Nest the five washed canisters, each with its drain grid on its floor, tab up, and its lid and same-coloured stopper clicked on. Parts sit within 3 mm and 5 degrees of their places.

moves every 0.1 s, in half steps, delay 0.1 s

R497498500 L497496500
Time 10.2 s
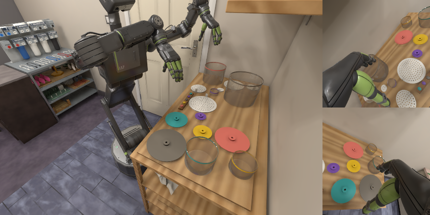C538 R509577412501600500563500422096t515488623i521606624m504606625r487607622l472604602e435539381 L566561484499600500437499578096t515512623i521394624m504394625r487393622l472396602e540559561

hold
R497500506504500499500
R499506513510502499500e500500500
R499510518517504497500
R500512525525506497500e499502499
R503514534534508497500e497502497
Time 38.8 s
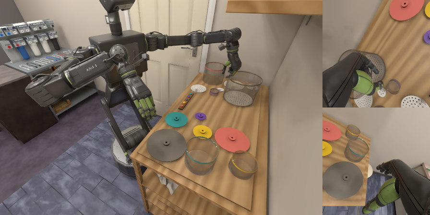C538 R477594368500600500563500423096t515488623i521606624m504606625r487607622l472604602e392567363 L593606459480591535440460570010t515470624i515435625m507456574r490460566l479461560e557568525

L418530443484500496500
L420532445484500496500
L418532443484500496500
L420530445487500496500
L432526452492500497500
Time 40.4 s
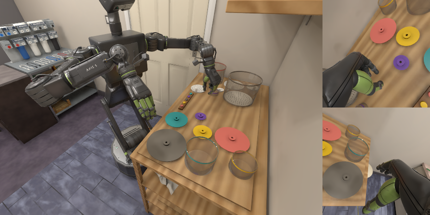C538 R477594368500600500563500423096t515488623i521606624m504606625r487607622l472604602e392567363 L563619437485597518439476575010t515470624i515435625m507456574r490460566l479461560e557575523

B500500503
B501499512
B503498524
B505497537
B506497549
B507496559
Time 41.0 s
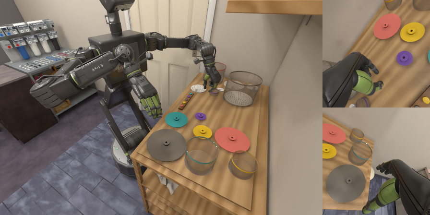C538 R484594370500600500568500427096t515488623i521606624m504606625r487607622l472604602e400567360 L565619444484597518434476571010t515470624i515435625m507456574r490460566l479461560e554575530

B508495566
B509495572
B510495576
B510495577
B510495576
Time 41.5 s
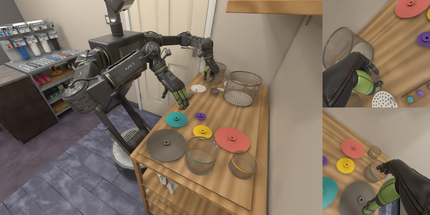C538 R512594382500600500584500446096t515488623i521606624m504606625r487607622l472604602e433567351 L572619474480597513418476553010t515470624i515435625m507456574r490460566l479461560e540575555

B509495573
B508495568
B507496560
B506497551
B505497540
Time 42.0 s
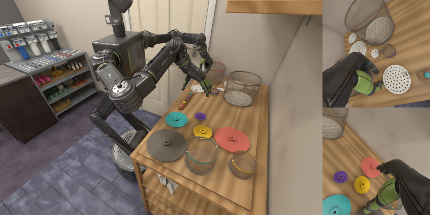C538 R537594402500600500595500470096t515488623i521606624m504606625r487607622l472604602e469567351 L572619506477597507407476530010t515470624i515435625m507456574r490460566l479461560e520575576

B504498528
B502499515
hold
hold
hold
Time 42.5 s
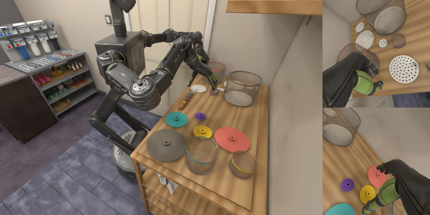C538 R545594411500600500598500479096t515488623i521606624m504606625r487607622l472604602e481567354 L570619518477597505405476521010t515470624i515435625m507456574r490460566l479461560e511575582

hold
hold
L514500489500490500500
L527500479500480500500
L535502473500470500500
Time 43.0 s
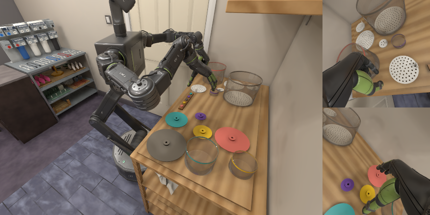C538 R545594410500600500598500478096t515488623i521606624m504606625r487607622l472604602e481567354 L571619517477597504405476519010t515470624i515435625m507456574r490460566l479461560e512575581

L535502473500464500500
L534502475500462500500
L531500477500464500500
L528500480501464499500
L526502480501464499500
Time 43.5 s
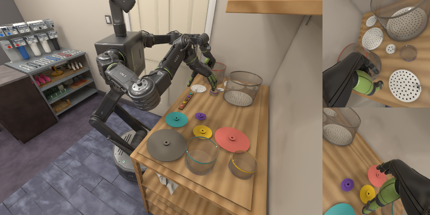C538 R545594410500600500598500478096t515488623i521606624m504606625r487607622l472604602e481567354 L580620510476597497404475488010t515470624i515435625m507456574r490460566l479461560e522576570

L526502480500462500500
L528500480500462500500
L528500480500464500500
L527500479499464499500e523494455
L528502477499462499500
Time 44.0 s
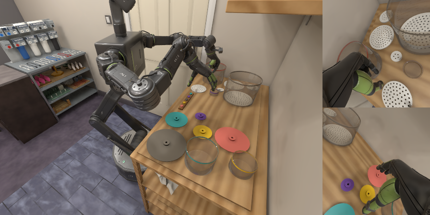C538 R545594410500600500598500478096t515488623i521606624m504606625r487607622l472604602e481567354 L588621504478597489414475456010t515470624i515435625m507456574r490460566l479461560e528577558

L531502477500462500500
L535506473500464500500
L540516472501466499500
L541544470501476499500
L538568470500488500500
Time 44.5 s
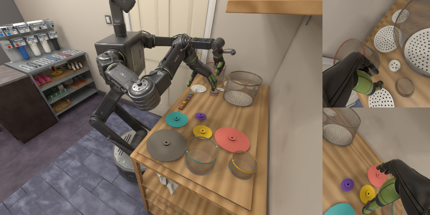C538 R545594410500600500598500478096t515488623i521606624m504606625r487607622l472604602e481567354 L598624497483597482433475430010t515470624i515435625m507456574r490460566l479461560e534577542

L526576480
L511568492
L501540501
L497512503
hold
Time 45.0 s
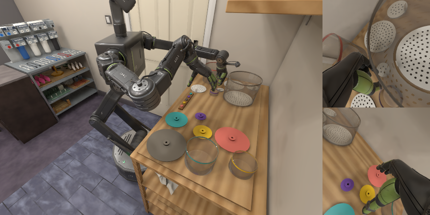C538 R545594410500600500598500478096t515488623i521606624m504606625r487607622l472604602e481567354 L604640492483597482437475426010t515470624i515435625m507456574r490460566l479461560e535583531

hold
L501514499
L506530497
L504536496
L503532497501502499500
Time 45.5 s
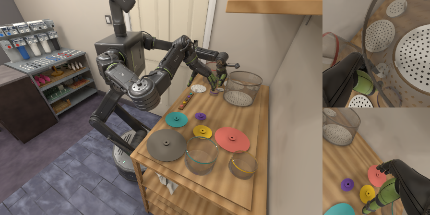C538 R545594410500600500598500478096t515488623i521606624m504606625r487607622l472604602e481567354 L605644492484597481437475426010t515470624i515435625m507456574r490460566l479461560e534585529

L499524501
L497516500
hold
L497500500
hold
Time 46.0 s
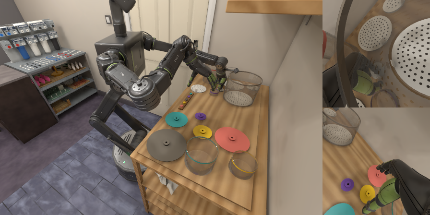C538 R545594410500600500598500478096t515488623i521606624m504606625r487607622l472604602e481567354 L605650492484597482436476427010t515470624i515435625m507456574r490460566l479461560e534587527

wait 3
L499500501
L499504501
L497506500
L497498500
hold
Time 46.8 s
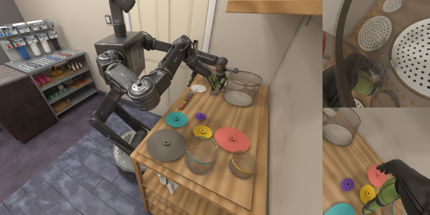C538 R545594410500600500598500478096t515488623i521606624m504606625r487607622l472604602e481567354 L606650492485597482436477427009t515470624i515436625m507456574r490460566l479461560e534588526

hold
hold
L496498501
hold
Lt500495500i500504500
hold
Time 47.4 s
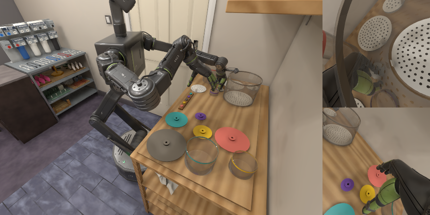C538 R545594410500600500598500478096t515488623i521606624m504606625r487607622l472604602e481567354 L606650492484597482436476427009t515470624i515436625m507456574r490460566l479461560e534588527

L496496501t500495500i500504500
Lt500495500i500504500
L499496501t500495500i500504500
Lt500495500i500505500
Lt500495500i500505500
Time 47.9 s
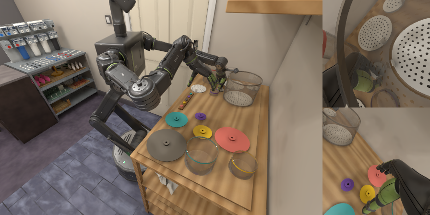C538 R545594410500600500598500478096t515488623i521606624m504606625r487607622l472604602e481567354 L605650492484597482436476427000t515463625i516442625m507456574r490460566l479461560e534588527

Lt500495500i500505500
Lt501497499i501503499
Lt501496498i501505498m500500497r500500498l500499498
Lr500500497l500500497
L497500500t500493498i501506498m500500497r500500497
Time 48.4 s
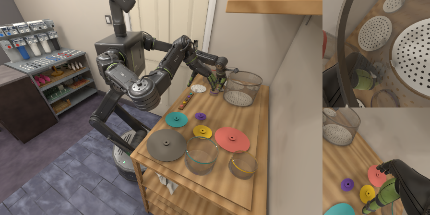C538 R545594410500600500598500478096t515488623i521606624m504606625r487607622l472604602e481567354 L606650492484597482436476427000t515460625i516445626m507456574r490460566l479461559e534588527

Lm500500497r500500497l500500498
L496500501
hold
Lm500500499r500499499l501499499
L499500501
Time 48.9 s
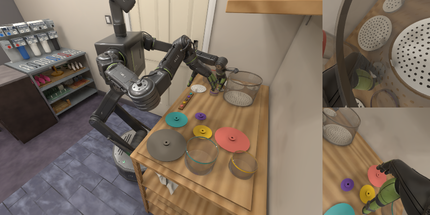C538 R545594410500600500598500478096t515488623i521606624m504606625r487607622l472604602e481567354 L605650492484597482436476427000t515460625i516445626m507456569r490460562l478461556e534588527

hold
hold
L499480501
L496460501
L492438497497502500500
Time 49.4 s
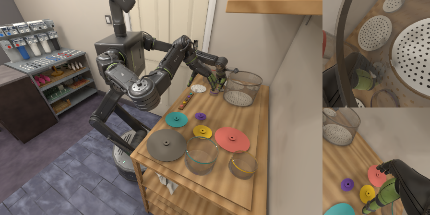C538 R545594410500600500598500478096t515488623i521606624m504606625r487607622l472604602e481567354 L605649492484597482436476427000t515460625i516445626m507456569r490459561l479460555e534587527

L482430493496506501500
L465432484494510506500
L448446473491516508500
L439460467489518511500
L438474469489516511500e499498521
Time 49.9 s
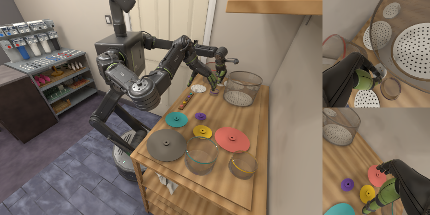C538 R545594410500600500598500478096t515488623i521606624m504606625r487607622l472604602e481567354 L599633488480596479432471433000t514459624i516445626m507456569r490459561l479460555e534583534

L449496474493512510500e497500514
L466512483497508506500t502495499e496512504
L483512491497504503500e497512500
hold
hold
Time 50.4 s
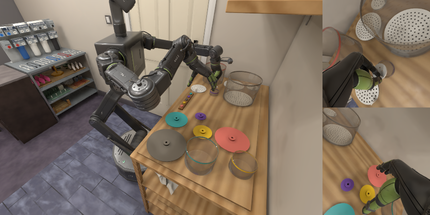C538 R545594410500600500598500478096t515488623i521606624m504606625r487607622l472604602e481567354 L587632482471593476428463441000t515459625i516445626m507456569r490459561l479460555e533584538

hold
L500508494499500501500
L504518490496500504500
L507526493493500510500
L508530500490500513500
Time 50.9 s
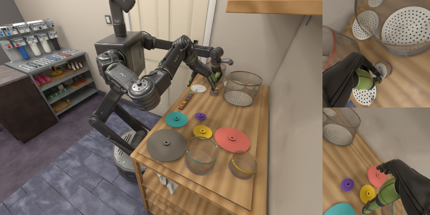C538 R545594410500600500598500478096t515488623i521606624m504606625r487607622l472604602e481567354 L588635481469591474429460442000t515459625i516445626m507456569r490459561l479460555e533585537

L507534504491500511500
L504534504493500507500
L499530501494500506500
L493522499496500504500
L493510499497500503500
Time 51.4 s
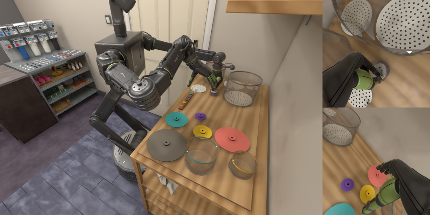C538 R545594410500600500598500478096t515488623i521606624m504606625r487607622l472604602e481567354 L589644481461586468433449445000t515459625i517445626m507456569r490459561l479460555e533589534

hold
hold
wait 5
Lt501497499i500503499
Lt500501500i500501500
Lt500502500i500498500
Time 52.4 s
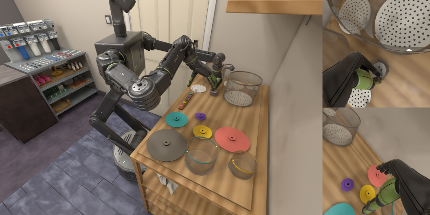C538 R545594410500600500598500478096t515488623i521606624m504606625r487607622l472604602e481567354 L589645481460586468434448446000t515460625i516445626m507456569r490459561l479460555e533589534

Lt500504500i500496500
Lt500507500i499493500m500500501r500500501l500500501
Li499495500m500500502r500500502l500501502
Lt500503500i499498500m500501503l500501503
Lm500501503r500500502
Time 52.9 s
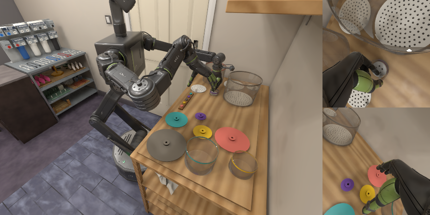C538 R545594410500600500598500478096t515488623i521606624m504606625r487607622l472604602e481567354 L589645481460586468434448446005t515467625i516439626m507456570r490459563l479460557e533589534

L499496501t500499499i500501500m500500502r500500502l500500502
L501492504m500500502r500500502
L503484506
L504476507r500501501
L504470507
